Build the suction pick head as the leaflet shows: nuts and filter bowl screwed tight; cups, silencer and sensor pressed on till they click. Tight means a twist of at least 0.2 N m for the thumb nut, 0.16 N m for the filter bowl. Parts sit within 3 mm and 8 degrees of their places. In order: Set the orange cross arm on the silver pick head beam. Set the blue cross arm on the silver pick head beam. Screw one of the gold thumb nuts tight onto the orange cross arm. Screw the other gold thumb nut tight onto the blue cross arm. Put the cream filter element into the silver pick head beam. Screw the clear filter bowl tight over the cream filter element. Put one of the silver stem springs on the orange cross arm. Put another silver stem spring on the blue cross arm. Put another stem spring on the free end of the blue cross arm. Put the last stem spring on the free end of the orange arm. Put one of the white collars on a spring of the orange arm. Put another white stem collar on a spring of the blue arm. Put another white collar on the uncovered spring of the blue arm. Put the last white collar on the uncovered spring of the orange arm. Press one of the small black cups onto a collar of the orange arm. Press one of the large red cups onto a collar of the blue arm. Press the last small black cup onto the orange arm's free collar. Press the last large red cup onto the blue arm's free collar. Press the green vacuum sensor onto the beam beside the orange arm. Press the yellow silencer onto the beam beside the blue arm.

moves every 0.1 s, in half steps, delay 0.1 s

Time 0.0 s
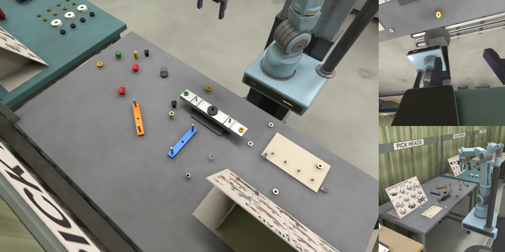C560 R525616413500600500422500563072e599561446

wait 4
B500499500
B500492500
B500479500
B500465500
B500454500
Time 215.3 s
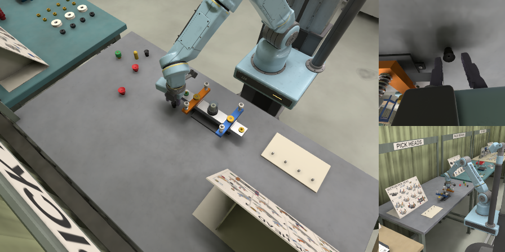C560 R490691382500600500413500549034e541588416

R500512502
R500504500
hold
R500500500500500500483
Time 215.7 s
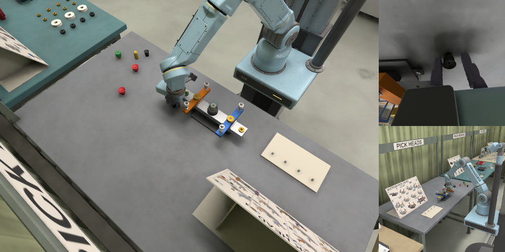C560 R490693382500600500413500549034e540588416

hold
hold
hold
hold
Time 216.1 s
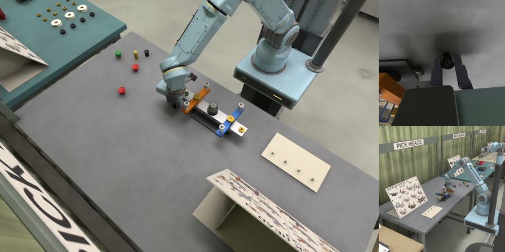C560 R490693382500600500413500549019e540588416

hold
R500500500500500500497
hold
hold
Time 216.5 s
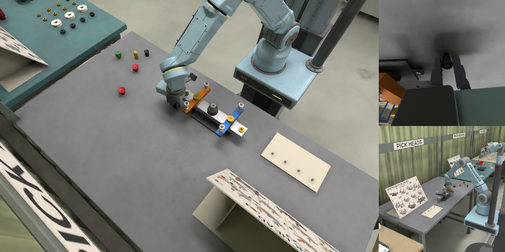C560 R490693382500600500413500549018e540588416

R500500500500500500496
R500500500500500500509
R500500500500500500490
R500500500500500500510
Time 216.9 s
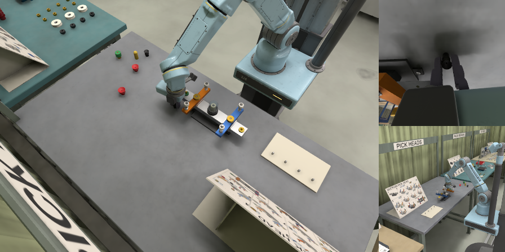C560 R490693382500600500413500549017e540588416

R500500500500500500491
R500500500500500500491
R500500500500500500494
hold
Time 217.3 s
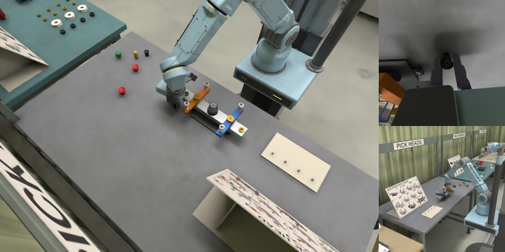C560 R490693382500600500413500549019e540588416

hold
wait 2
R500482500e512492496
R500460500e521484503
R501434496500498500500
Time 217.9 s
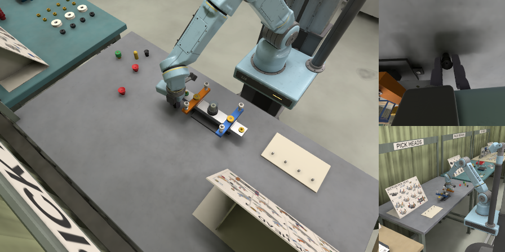C560 R489690382500600500413500549018e543586416

R503416496500496500500
R511408489500490500500
R517410480502486500500
R523414473502484500500
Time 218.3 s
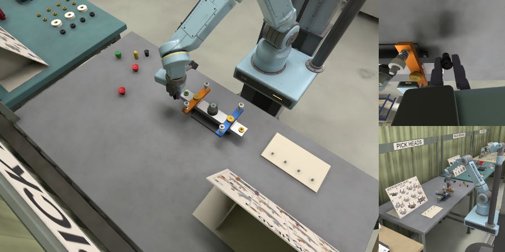C560 R491672381500600500410500544018e550580420

R526424470500480500500
R530454466500474498500
R535486461500470498500
R532508464500474500500
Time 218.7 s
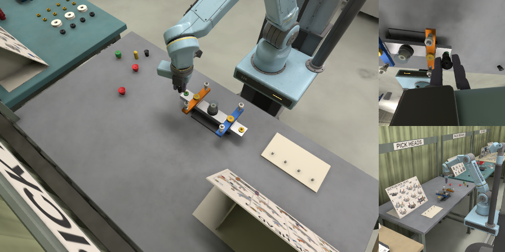C560 R498659374500600500404500528018e555577421

R527512472500480500500
R514510484500488500500
hold
hold
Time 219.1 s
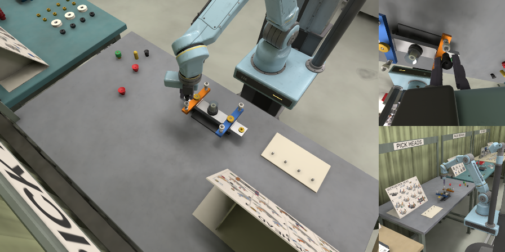C560 R502661369500600500401500515018e556577420

hold
R498506500
R496512499
R496518499
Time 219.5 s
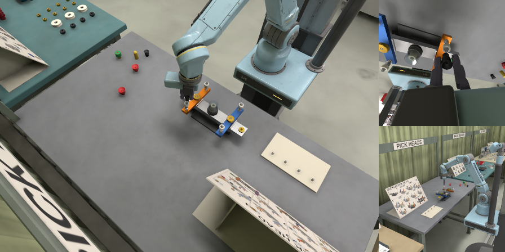C560 R502662369500600500401500516018e555577419

R500518500
R500516500
R500512500
hold
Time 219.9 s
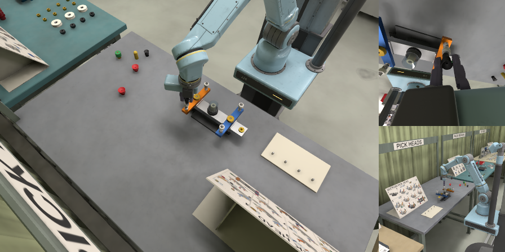C560 R502664369500600500401500516018e555578419

hold
hold
R498502500
R498494500
R496488501
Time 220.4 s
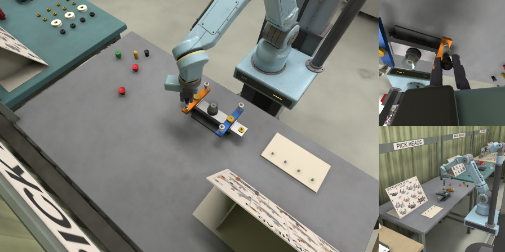C560 R502665369500600500401500516018e555578419

R498486500
R500492500
hold
hold
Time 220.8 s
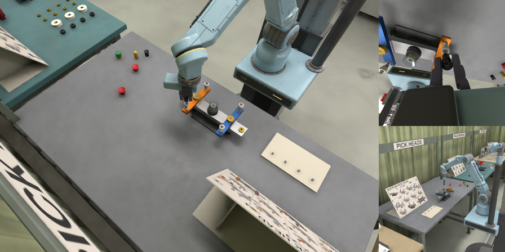C560 R501662369500600500401500516018e555578419

hold
R500508498
R500514498
R500516498
R500514500
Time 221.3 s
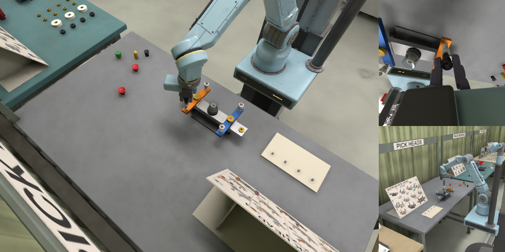C560 R501665368500600500401500516018e554578418

hold
hold
R500504500500500500491
R500502500500500500490
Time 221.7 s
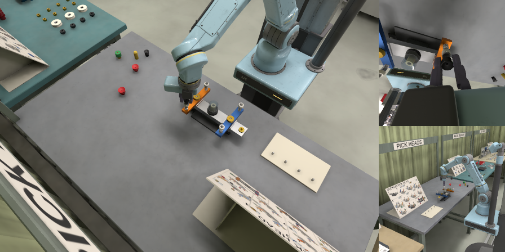C560 R502666368500600500401500516019e554579418

R498500500500500500490
R498500500
R498502500
R498508500
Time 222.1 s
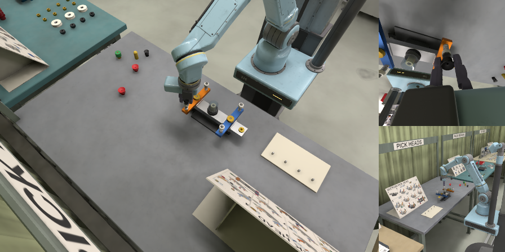C560 R502666368500600500401500516020e554579418

R498514500
R498516500
R498520500
hold
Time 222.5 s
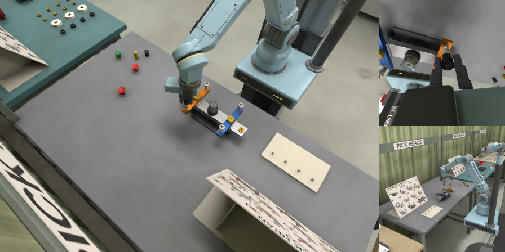C560 R502667368499600500401499516021e554579418

hold
R496512501
R496506501
R496500499
R496496499
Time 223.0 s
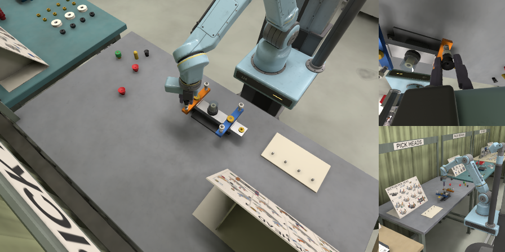C560 R502667368499600500401499516021e554579418

R496494499
hold
hold
R498494498500500498512
R500494498
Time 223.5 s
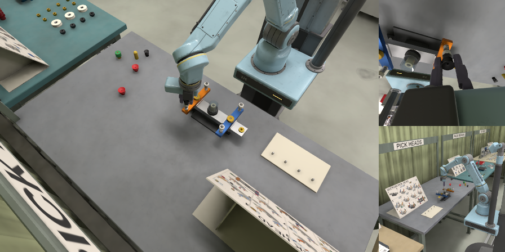C560 R502667368499600500401499516023e554579418

hold
hold
R498498500
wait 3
R498476500
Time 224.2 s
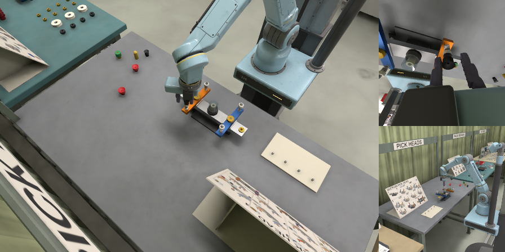C560 R502666368500600500401500516033e554579418

R498452500
R489440506
R476444513
R451480525
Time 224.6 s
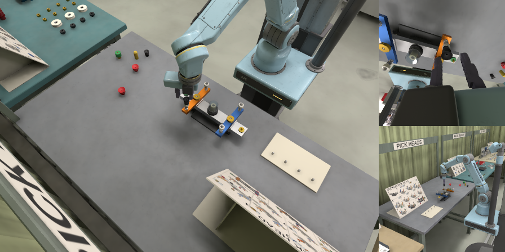C560 R501657369500600500401500516033e556577421

R428518534500500500509
R414542540
R413548544
R413548544
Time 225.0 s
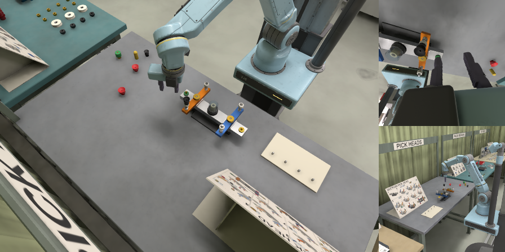C560 R485661376500600500401500516042e545583421

R411548542
R411548542
R413548544
R413546542
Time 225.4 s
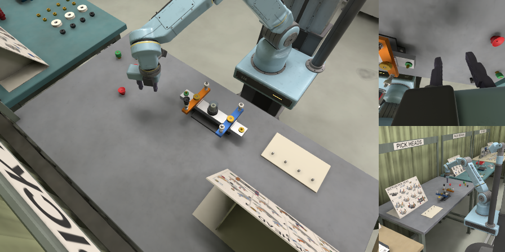C560 R465671386500600500401500516042e530594422

R413546542
R413548542
R417546541
R434536533
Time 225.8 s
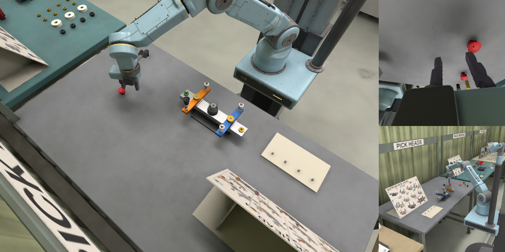C560 R446681395500600500401500516042e516609425

R455524522
R477512509
R492504503
hold
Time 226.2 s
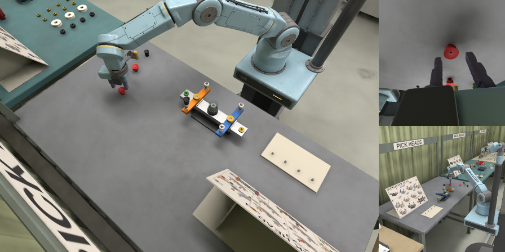C560 R437686399500600500401500516042e511615426

hold
R500518498
R500532498
R500536498
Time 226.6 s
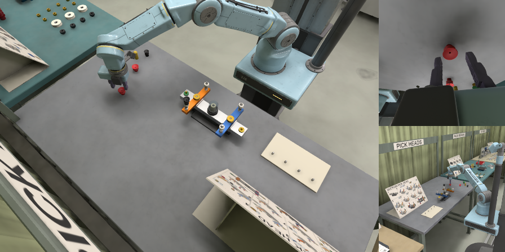C560 R437688399500600500401500516042e511617425

R498524498
R498514500
hold
hold
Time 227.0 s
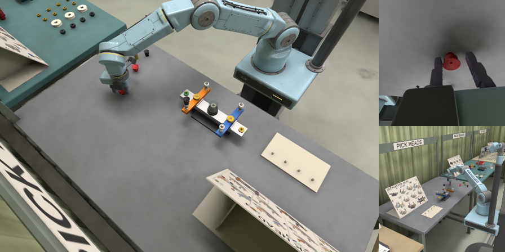C560 R437693399500600500401500516042e510619425

R500498500500500500479
hold
hold
hold
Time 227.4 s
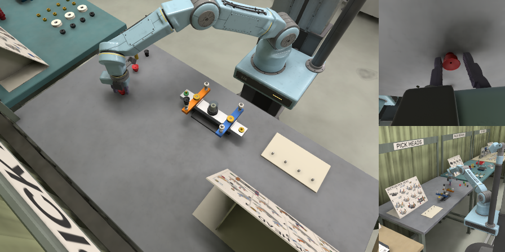C560 R437693399500600500401500516029e510618425

hold
hold
hold
hold
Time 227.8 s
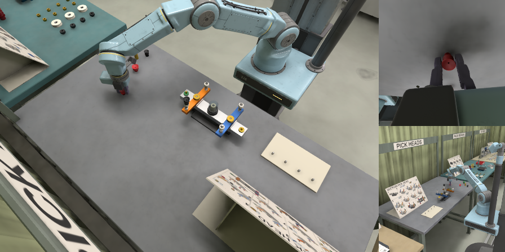C560 R437693399500600500401500516023e510618425

R507482495
R517464490
R541452476
R562450464
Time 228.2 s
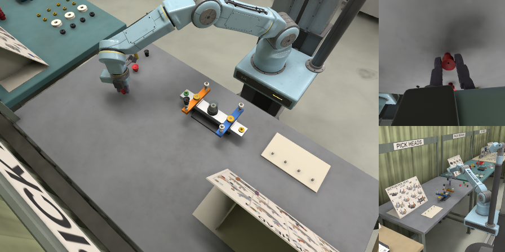C560 R439688397500600500401500516023e514612425

R575448456
R579450455
R577452458
R579450455
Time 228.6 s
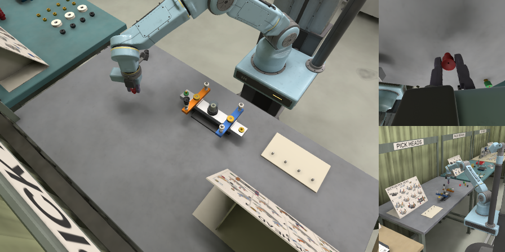C560 R456677388500600500401500516023e526598421

R579452455
R579452453
R577452456
R577452456
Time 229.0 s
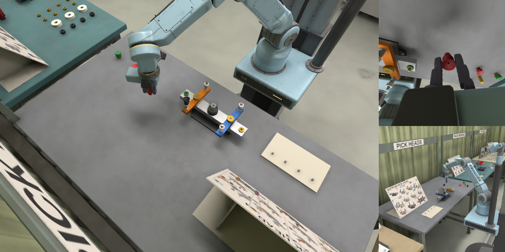C560 R473666378500600500401500516023e539587419

R579452455
R581454453
R581468453
R583484453
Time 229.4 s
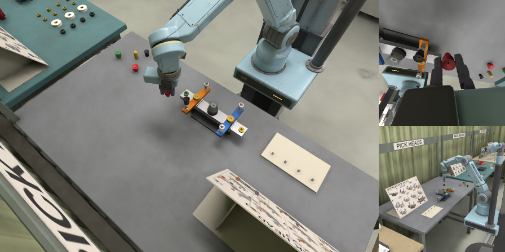C560 R491656368500600500401500516023e551580418

R586498450
R588510450
R588516448
R588516448
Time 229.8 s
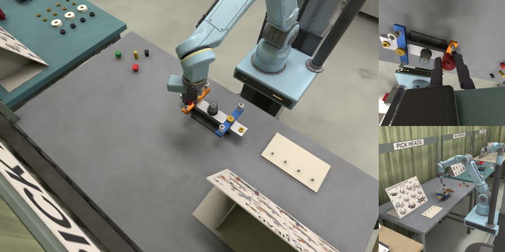C560 R510657358500600500401500516023e560577415

R586516450
R579514455
R564512465
R543508476
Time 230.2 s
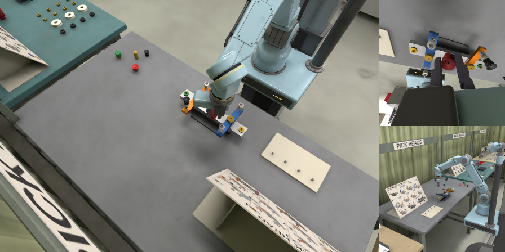C560 R528660348500600500401500516023e566577411

R522504487
hold
hold
hold
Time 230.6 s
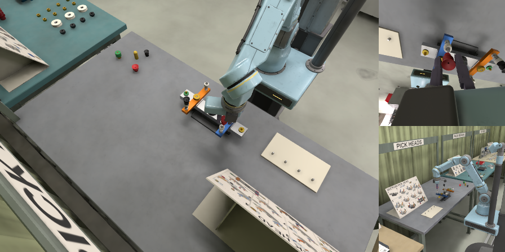C560 R532661345500600500401500516023e567577410

R498506498
R498514498
R498516500
R498516500
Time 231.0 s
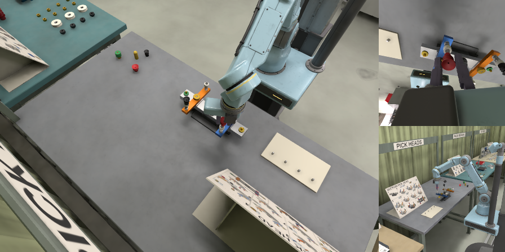C560 R532663345500600500401500516023e567578409

R500514500
R500512500
R502508500
hold
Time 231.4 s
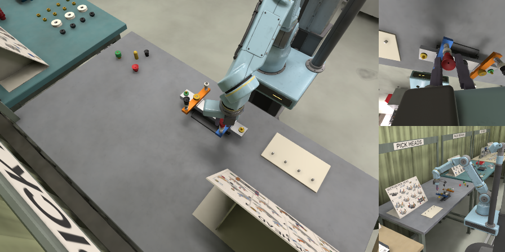C560 R532665345500600500401500516023e566578409

hold
hold
R500500500500500500490
hold
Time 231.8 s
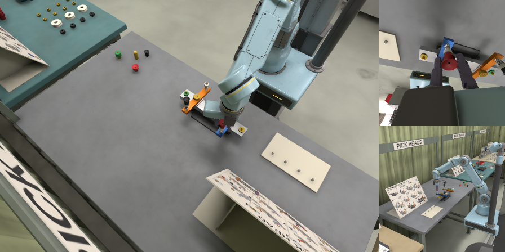C560 R532666345500600500401500516026e566579409

hold
hold
hold
R498506500
R498512500
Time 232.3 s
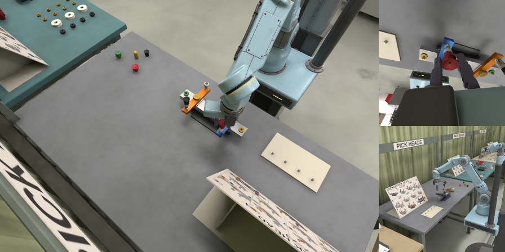C560 R532666345500600500401500516027e566579409

R498516500
R498520500
R498522500
hold
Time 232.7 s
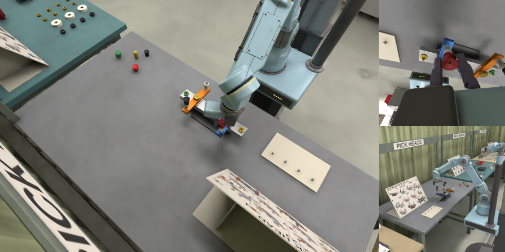C560 R532666345499600500401500516028e566579408

hold
R498514500
R496506501
R496500501
R496496501500500500500
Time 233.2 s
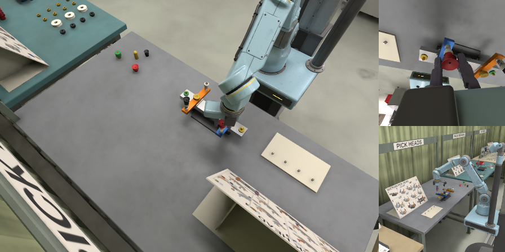C560 R532666345500600500401500516028e566579409

R498494498
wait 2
R500494498500500500512
hold
R500496500
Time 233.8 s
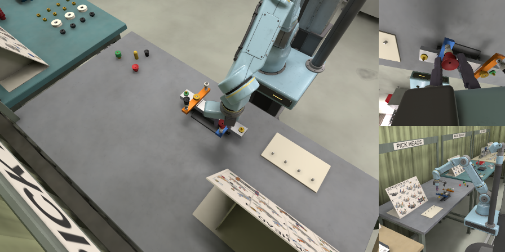C560 R532666345500600500401500516034e566578409

hold
hold
R500500500
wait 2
R500478500
R498456502
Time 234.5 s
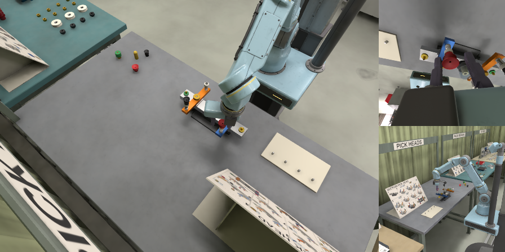C560 R532665345500600500401500516040e567578409

R492446513
R480450529
R462472551
R449498573
